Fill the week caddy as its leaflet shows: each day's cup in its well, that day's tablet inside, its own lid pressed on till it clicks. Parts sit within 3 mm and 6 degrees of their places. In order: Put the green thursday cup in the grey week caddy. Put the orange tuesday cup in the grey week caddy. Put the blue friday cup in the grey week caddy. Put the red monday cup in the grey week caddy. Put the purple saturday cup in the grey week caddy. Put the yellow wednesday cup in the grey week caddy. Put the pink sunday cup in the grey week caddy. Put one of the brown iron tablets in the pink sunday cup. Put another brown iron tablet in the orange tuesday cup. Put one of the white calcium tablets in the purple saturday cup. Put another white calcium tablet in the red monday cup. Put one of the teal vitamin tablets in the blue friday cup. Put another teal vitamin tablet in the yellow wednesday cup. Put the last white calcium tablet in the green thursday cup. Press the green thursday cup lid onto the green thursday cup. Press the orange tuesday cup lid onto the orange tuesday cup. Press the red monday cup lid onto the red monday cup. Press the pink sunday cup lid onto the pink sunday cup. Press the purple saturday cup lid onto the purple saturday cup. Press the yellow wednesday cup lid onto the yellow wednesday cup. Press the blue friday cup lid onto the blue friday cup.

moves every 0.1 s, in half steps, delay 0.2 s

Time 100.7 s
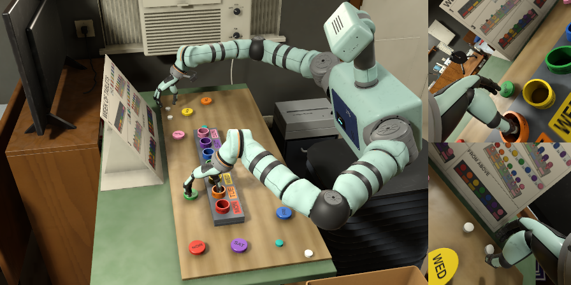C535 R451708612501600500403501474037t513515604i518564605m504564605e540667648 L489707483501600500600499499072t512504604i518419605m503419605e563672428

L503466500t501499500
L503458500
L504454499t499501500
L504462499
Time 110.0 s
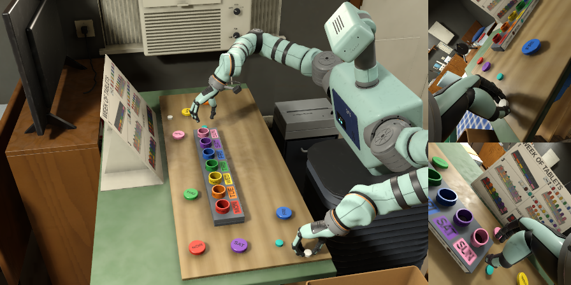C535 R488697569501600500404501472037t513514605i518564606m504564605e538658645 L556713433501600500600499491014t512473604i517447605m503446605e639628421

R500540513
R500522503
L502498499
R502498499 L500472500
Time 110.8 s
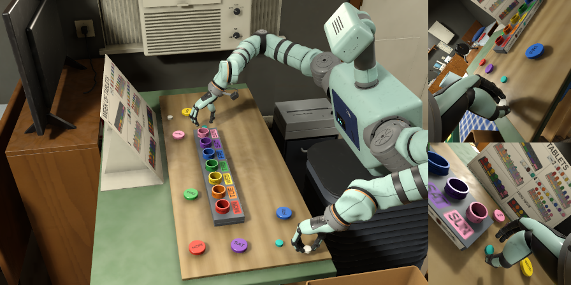C535 R487708578502600501403502474037t513514605i518564605m504564605e543662651 L555707433502600500600498492014t513473604i518447605m503446605e641626423

L414482559500496500500t501492498
L409494560
L409498560501496502500t501492498i499505498
L409496560500494503500
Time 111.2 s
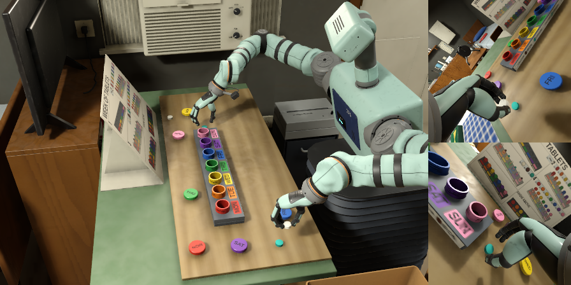C535 R487708578502600501403502474037t513514605i518564605m504564605e543661651 L537696445503600500600497494014t513473604i518447605m503446605e622640411

L409496562e359596502
L410498567500498503500e367568524
L415500563498496501500e379552538
L430506550
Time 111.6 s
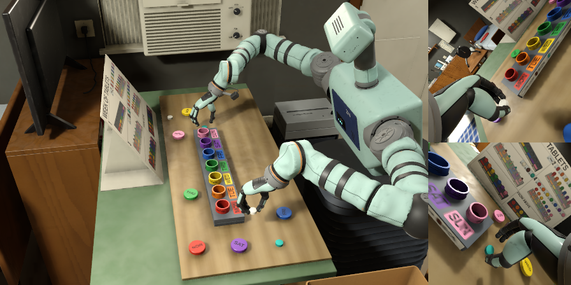C535 R487708578502600501403502474037t513514605i518564605m504564605e543661651 L519696456502600501600498497014t513473604i517447605m503446605e600658408

L450512536
L475512520500500503500
L495510507
L503508500t501493498
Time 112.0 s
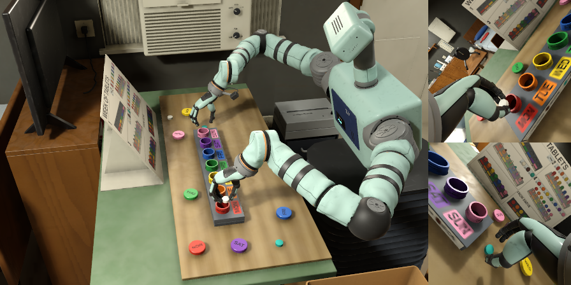C535 R487708578502600500403502474037t513514605i518564605m504564605e543661651 L503698468503600500600497499014t513473604i517447605m503446605e578667416

Lt500495499i500504499
L503502500
hold
hold
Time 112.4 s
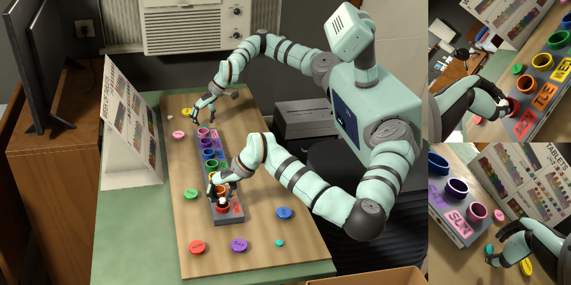C535 R487708578502600500403502474037t513514605i518564605m504564605e543661651 L502700468502600500600498499014t513474604i517447605m503446605e578668416

L502498499
hold
hold
hold
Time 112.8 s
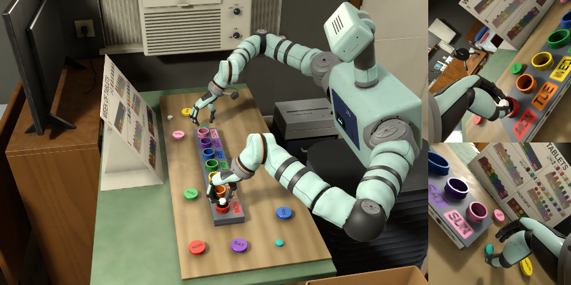C535 R487708578502600500403502474037t513514605i518564605m504564605e543661651 L502700468502600500600498499014t512474604i517448605m503446605e578668416

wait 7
L504502502
L504504502
L503502500
hold
hold
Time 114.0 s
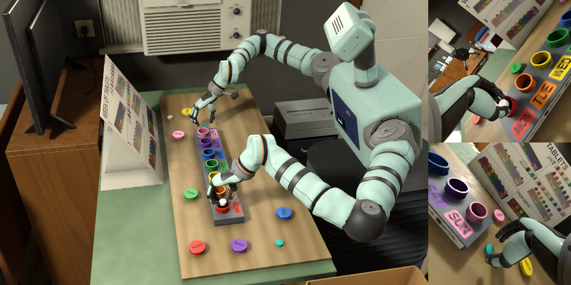C535 R487708578502600500403502474037t513514605i518564605m504564605e543661651 L503701468502600500600498499014t512474604i517448605m503446605e578668416

hold
L503496500500498500500t501497500i500501500m500501500
Lt499500500i500501500m500501500
Lt500501500i500499500m500499500
Lt500502500i500498500m500498500
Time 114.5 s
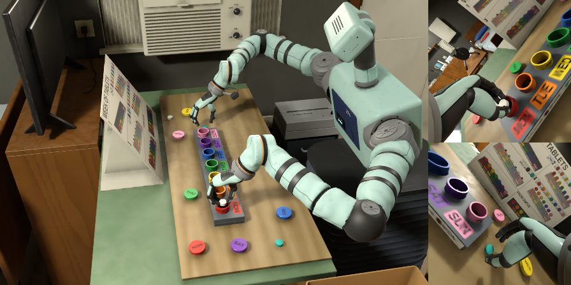C535 R487708578502600500403502474037t513514605i518564605m504564605e543661651 L503701468502600500600498500015t512474605i518447605m503446605e578668416

L502492499t500502500i500497500m500497500
L502484499t500503500i500497500m500497500
L503476500t500509500i500491500m500492500
L503470500t500511500i500490500m500490500
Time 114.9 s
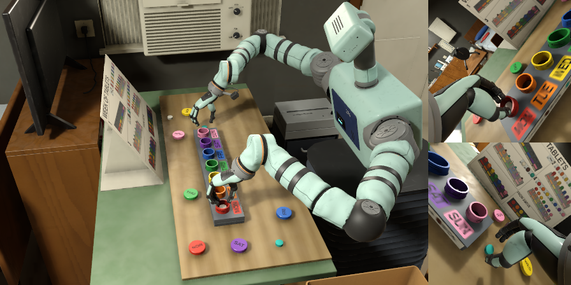C535 R487708578502600500403502474037t513514605i518564605m504564605e543661651 L503701468502600500600498500020t512476605i518445605m503444605e578668416

L503470500i500491500
L501474502
L503484500
L503492500t501501500
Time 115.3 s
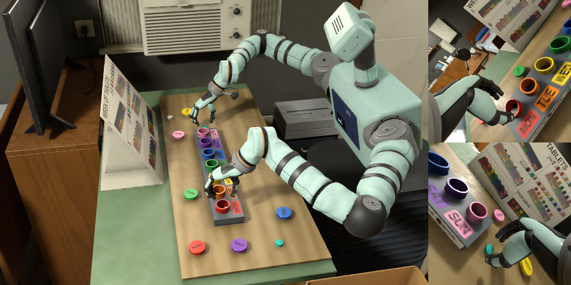C535 R487708578502600500403502474037t513514605i518564605m504564605e543661651 L503695468502600500600498500040t512487605i518435605m503434605e578665416

hold
hold
L489500499498502501500t500502500i500498500m500498500
L476504496500502503500t500508500i500492500m500492500
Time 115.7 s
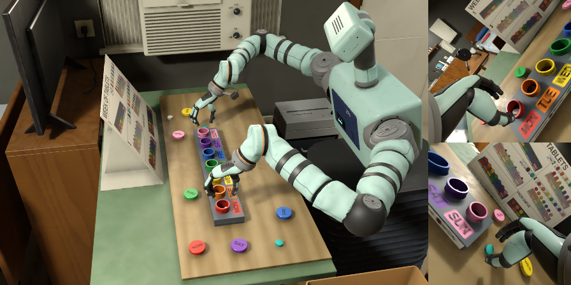C535 R487708578502600500403502474037t513514605i518564605m504564605e543661651 L503694468502600500600498500042t513488605i518434605m503434605e578664416

R502498499 L469512494t500513499i500487500m500487500
L468520496t500512500i500488500m500488500
L475520498500500503500i500493500
L485518497
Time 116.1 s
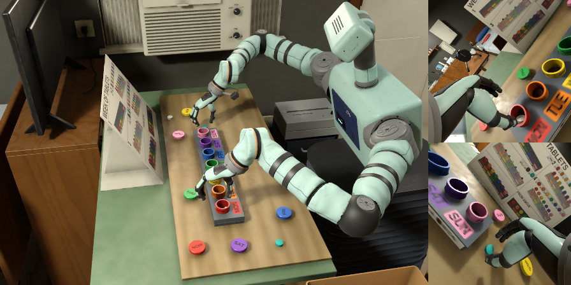C535 R487708578502600501403502474037t513514605i518564605m504564605e543661651 L496697467501600500600499499064t513499604i518422605m503422605e574668419

L493520498
L499522498
L503518500
L503514500
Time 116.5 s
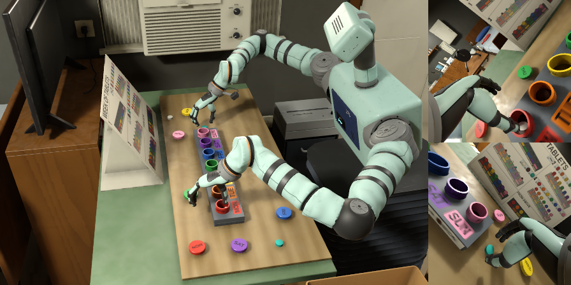C535 R487708578502600500403502474037t513514605i518564605m504564605e543661651 L493701466500600500600500499070t513502605i518419605m503419605e574670419

L503508500
L503506500
L501506502
L501506502
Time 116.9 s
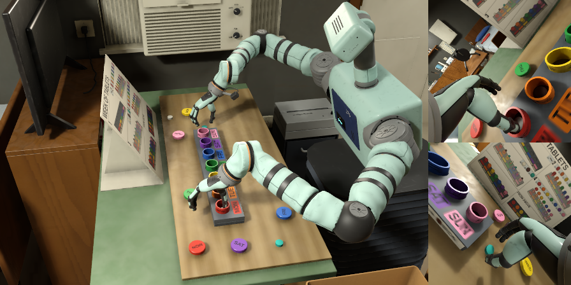C535 R487708578502600500403502474037t513514605i518564605m504564605e543661651 L493705466500600500600500499070t513502605i518419605m503419605e574672419

L501504502
L500502503
L497500503
L497498503
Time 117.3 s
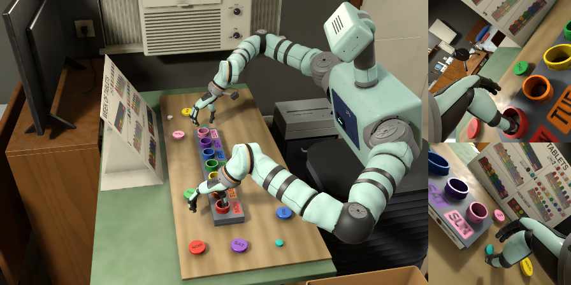C535 R487708578502600500403502474037t513514605i518564605m504564605e543661651 L493707467500600500600500499070t512502605i518419605m503419605e574673419

L498498504
L498498504
L498496501t501499500
L501490502
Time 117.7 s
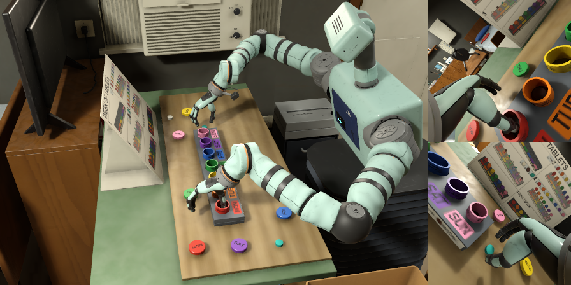C535 R487708578502600500403502474037t513514605i518564605m504564605e543661651 L492707468500600500600500499071t512503605i518419605m503419605e573674420

L503478500
L503466500
L503458500
L503456500
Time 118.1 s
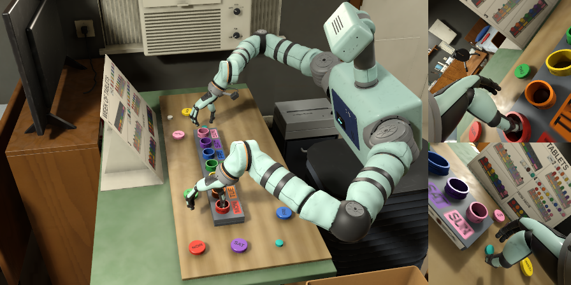C535 R487708578502600500403502474037t513514605i518564605m504564605e543661651 L492704468500600500600500499070t513502605i518419605m503419605e572673420

L503462500
L503474500
L500486500
hold
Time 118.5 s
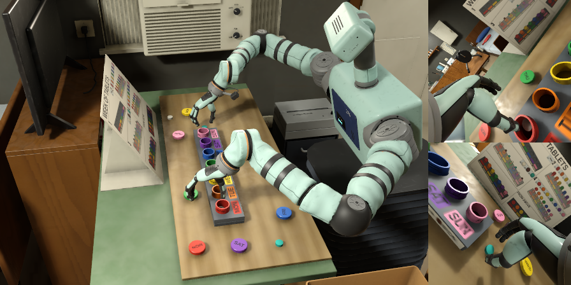C535 R487708578502600500403502474037t513514605i518564605m504564605e543661651 L492696468500600500600500499070t513502605i518419605m503419605e572668420

L503496500
hold
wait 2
L500500500
L500504500
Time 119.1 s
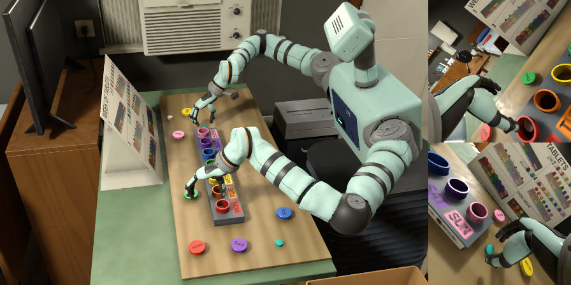C535 R487708578502600500403502474037t513514605i518564605m504564605e543661651 L492695468500600500600500499070t513502605i518419605m503419605e572668421

L501508502
L500514503
L500514503
L501512502
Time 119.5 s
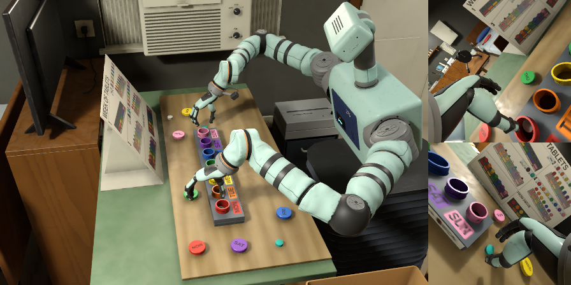C535 R487708578502600500403502474037t513514605i518564605m504564605e543661651 L491697468500600500600500499070t513502605i518419605m503419605e571668421

L503514500
L502520499
L502522499
L503522500
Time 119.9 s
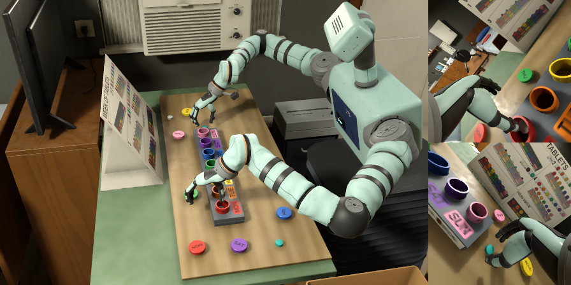C535 R487708578502600500403502474037t513514605i518564605m504564605e543661651 L491701468500600500600500499070t513502605i518419605m503419605e571670421

L503520500
L503514500
L504504499
L506500498
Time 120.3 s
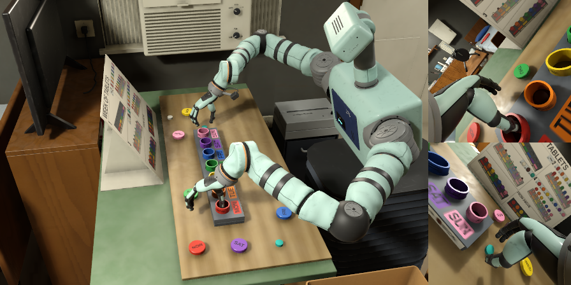C535 R487708578502600500403502474037t513514605i518564605m504564605e543661651 L491706468500600500600500499070t513502605i518419605m503419605e572673421

L507500496t499500500
L509500495
L506498495
L503492497
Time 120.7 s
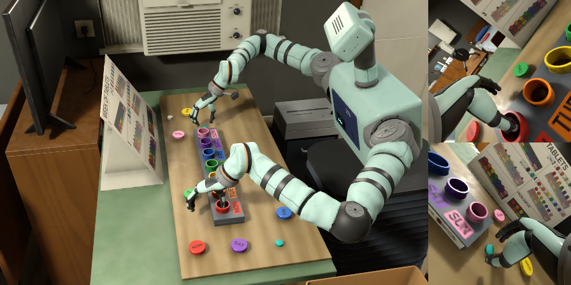C535 R487708578502600500403502474037t513514605i518564605m504564605e543661651 L492707468500600500600500499070t513502605i518419605m503419605e573674420

L503480500
L503466500
L503456500
L503454500
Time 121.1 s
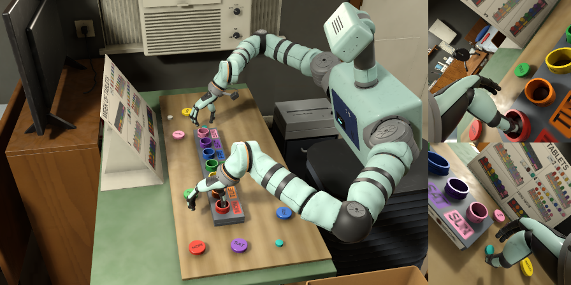C535 R487708578502600500403502474037t513514605i518564605m504564605e543661651 L492704467500600500600500499070t512502605i518419605m503419605e573673420

L501464502
L501474502
L503484500
hold
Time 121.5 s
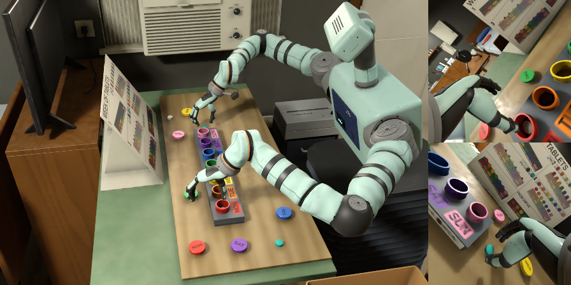C535 R487708578502600500403502474037t513514605i518564605m504564605e543661651 L492696467500600500600500499070t512502605i518419605m503419605e572668420

hold
hold
hold
L502498499
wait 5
R503516500t500506500i500495500m500494500 L527498485500496500500t500495500i500506500m501506500
R503532500t500511500i500489500m500488500 L555500470500494500500t500489500i500511500m501512500
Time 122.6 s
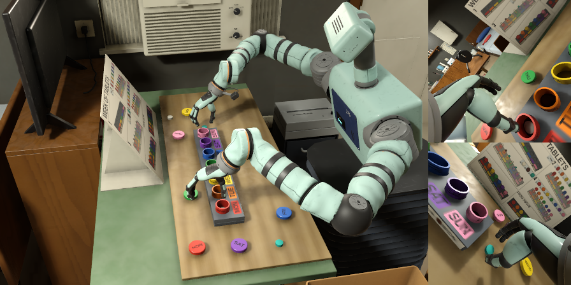C535 R487708578502600500403502474037t513514605i518564605m504564605e543661651 L492695467500600500600500499070t512502605i518419605m503419605e572667420

R503524500t500512500i500488500m500488500 L575498459500494500500t500489500i500512500m500512500
R503510500t500506500i500493500m500497500 L587498454502492499500t500489500i500511500m500511500
Rt500504499i500497499m500498499 L591500450500490497500t500497500i500505500m500505500
Rt501508497i500495498m500497498 L591500450500490497500t500497500i500504500m500504500
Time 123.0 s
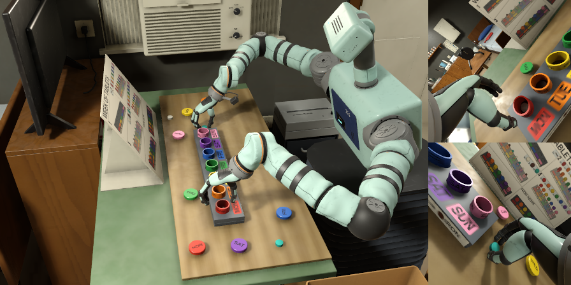C535 R487712578502600500403502474020t513523605i518556605m504555606e543664651 L502696461499600500600501502052t512493605i518429605m504429605e582665414

Rt501508497i500494498 L591500450500492497500t500497500
L590502452500492497500
L585518453500490497500t500497500i500503500m500501500
L575534459500492497500i500501500
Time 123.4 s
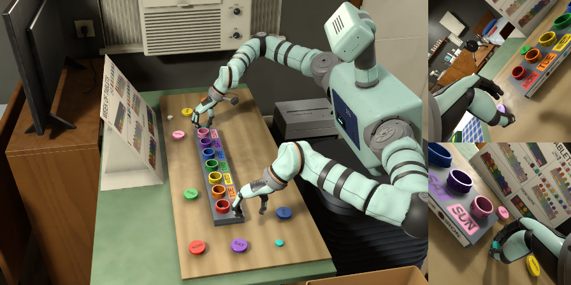C535 R487713578502600500403501474014t513527604i518554605m504554605e543664651 L522697450500600500600500509041t512488605i518435605m504435605e606654408

L549544475500494497500
R501500502 L522546489500494497500i500499500
R501480502 L507528496
R502454499 L504506499500500500500
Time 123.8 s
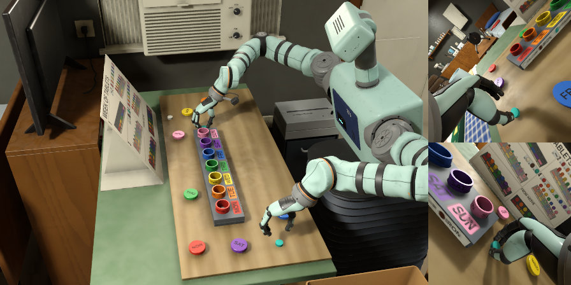C535 R487713578502600500403501474014t513527603i518554605m504554605e543664651 L538704442501600500599499515037t512486605i518437605m504436605e624638412

R504432492t500504499i499497499
R508428478500498500500t499503500i499498500m500498500 L504496502
R508444447500496500500
R508464418500496500500
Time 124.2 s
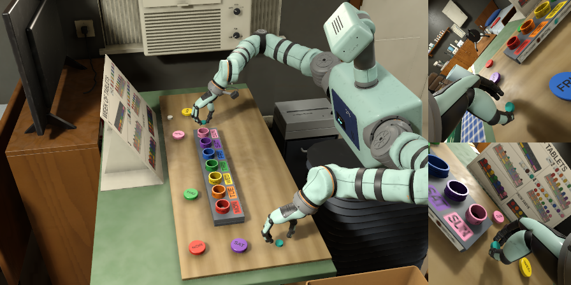C535 R487705577502600500403502474014t513527603i518553605m504554605e543660650 L538708441501600500599498516037t512485605i518436605m504436605e624639412

R509482407500496500500t500505499i500497499m500497499
R510494403500496500500
R512496405498496501500t501507498i500496499m500496499
R513496406498496501500t501508498i500496499
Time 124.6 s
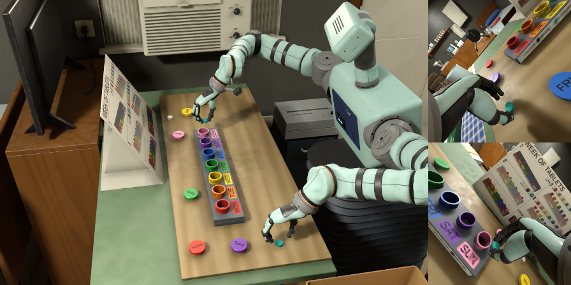C535 R489696561502600501404502471014t512526604i517553605m504554605e534658639 L538708441502600500599498516037t512485605i518436605m504436605e623639411

R512498405498496501500i500495499
R512500407498496501500t500508498m500496499
R510506427498496501500
R506510451
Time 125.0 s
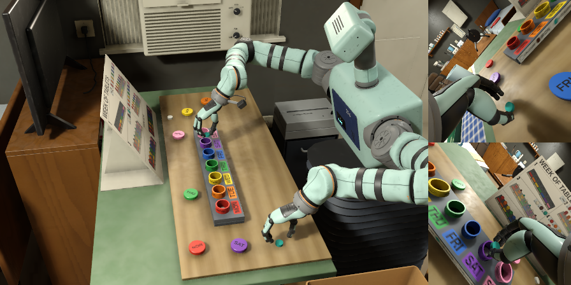C535 R491696537502600501405502468013t513527604i518553605m503553605e523659616 L538708441502600500599498516037t512485605i518436605m504436605e623639411

R505510478498498501500
R503508497t500505499i500498500
R503504503
R501502502i500497499
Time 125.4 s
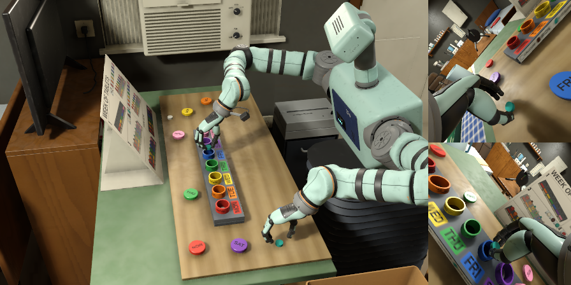C535 R492699527502600501406502467013t512527604i518552605m503553605e522660610 L538708441502600500599498516037t512485605i518436605m504436605e623639411

R501502502t500506498m500497499
hold
R503498503
hold
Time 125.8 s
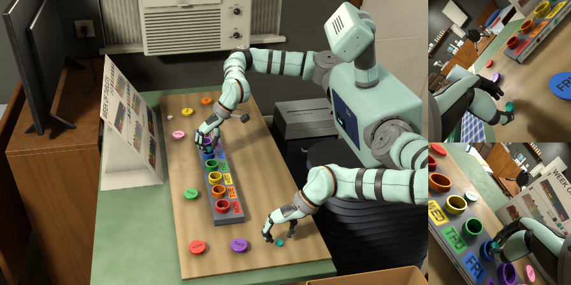C535 R492700527502600500406502467014t512526604i518552605m503553605e522661610 L538708441502600500599498516037t512485605i518436605m504436605e623639411

hold
R501498502
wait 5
R501496504
hold
hold
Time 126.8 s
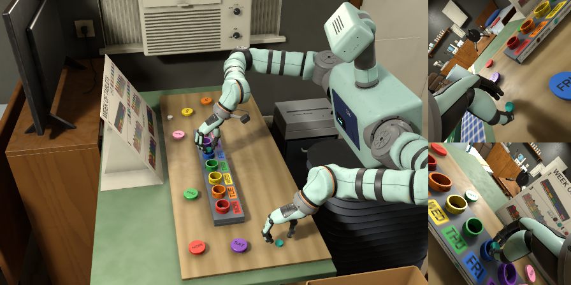C535 R492700527502600500406502467014t512526604i518552605m503553605e522661610 L538708441502600500599498516037t512485605i518436605m504436605e623639411

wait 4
R504502505
R504506505
hold
R503500503
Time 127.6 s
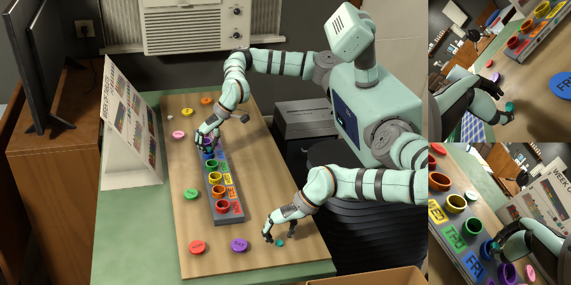C535 R492701528502600500406502466014t512526604i518552605m503553605e522661611 L538708441502600500599498516037t512485605i518436605m504436605e623639411

hold
hold
Rt500505499i499498500
R501496502500498500500t500502500i500499500m500499500
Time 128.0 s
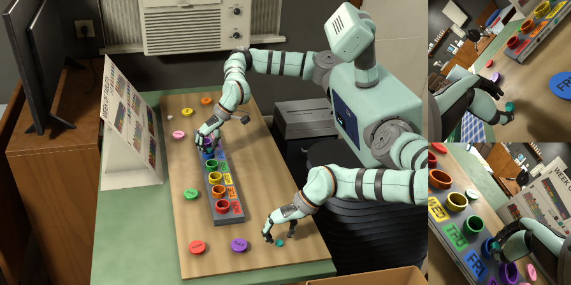C535 R492702528502600500406502467013t512526604i518552605m503553605e522662611 L538708441502600500599498516037t512485605i518436605m504436605e623639411

Rt500499500i500501500m500501500
R503496503500502500500t500499500
R503492503t500498500i500502500m500502500
R501484502t500498500i500503500m500503500
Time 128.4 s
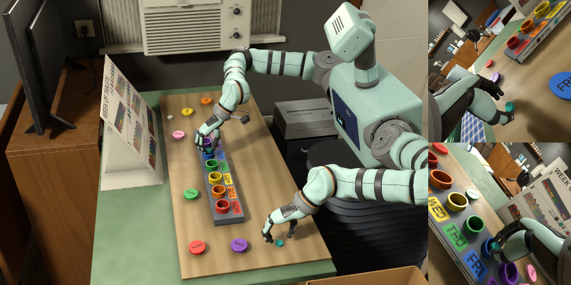C535 R492702528502600500406502466016t512525604i518553605m503554606e522662611 L538708441502600500599498516037t512485605i518436605m504436605e623639411

R501474502t500494500i500506500m500507500
R503470503t500489500i500511500m500511500
R503470503i500510500m500510500
R501474502t500493500
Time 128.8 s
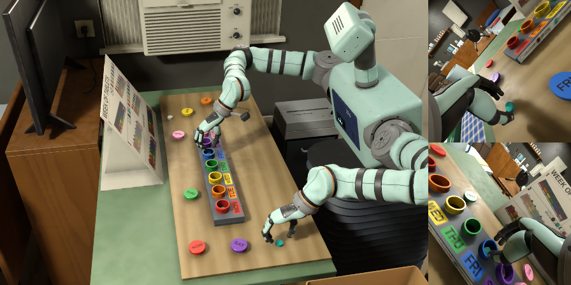C535 R492698528502600501406502467024t512521604i518558605m503559606e522660611 L538708441502600500599498516037t512485605i518436605m504436605e623639411

R501484502
hold
hold
hold
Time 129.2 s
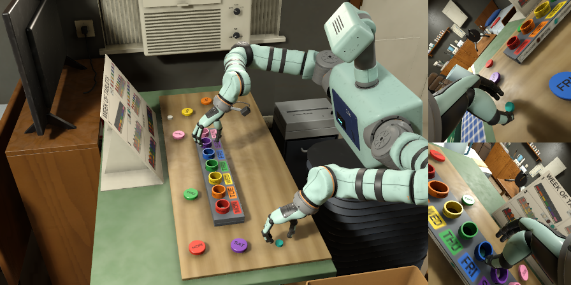C535 R492694528502600501406502467041t512512604i518566605m503567606e522657610 L538708441502600500599498516037t512485605i518436605m504436605e623639411

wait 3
R489500499t501495500i500505500m501505499
R475504495500500503500t501489500i500511500m501510499
R467512491t500486500i500513500m500513500
R464518491t500490500
R469518494m500505500
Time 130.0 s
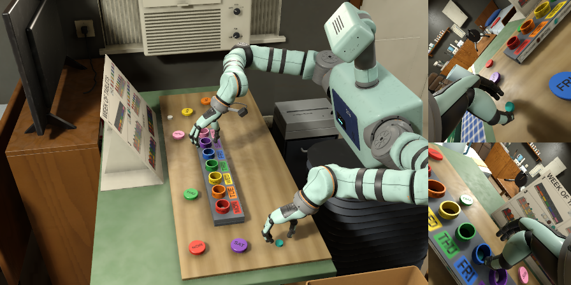C535 R489695527501600501406501467050t513508605i518571605m503571605e522658609 L538708441502600500599498516037t512485605i518436605m504436605e623639411

R482516497
R492518499498500504500
R500520500 L503496503
R504522502
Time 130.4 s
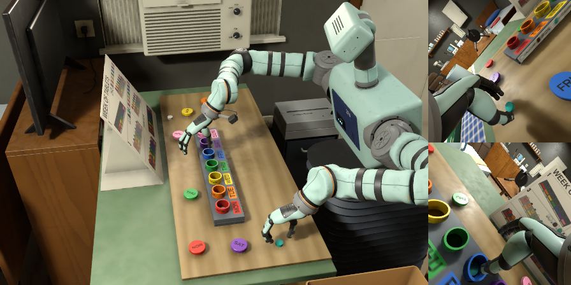C535 R482699525501600501406501467069t513498605i518580605m503580605e521662606 L538708441502600500599498516037t512485605i518436605m504436605e623639411

R503522503
R501520502 L501496502
R501514502
R501506502
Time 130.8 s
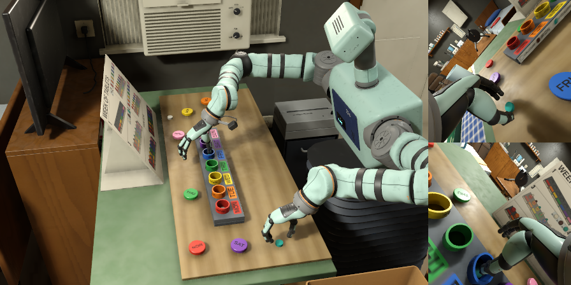C535 R482705525499600500406500467069t513498605i518580605m503581605e521665606 L538708441502600500599498516037t512485605i518436605m504436605e623639411

hold
R500500500
R497500500
R498498501500500500500
